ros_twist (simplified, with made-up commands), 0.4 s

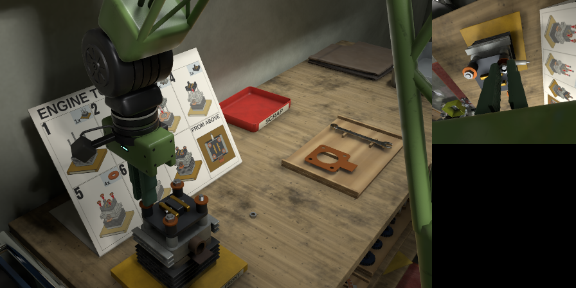R 583 158 175, 0 0 -100, 94 34 0, 12. Base. Camera 65 285 614, 76 -37 -54, -44 -90 -1

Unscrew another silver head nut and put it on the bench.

twist: {linear: {x: -0.001, y: 0.000, z: 0.000}, angular: {x: 0.00, y: 0.00, z: 1.52}}
gripper: {position: 0.000}
cmd_vel: {linear: {x: 0.000, y: 0.000}, angular: {z: 0.000}}
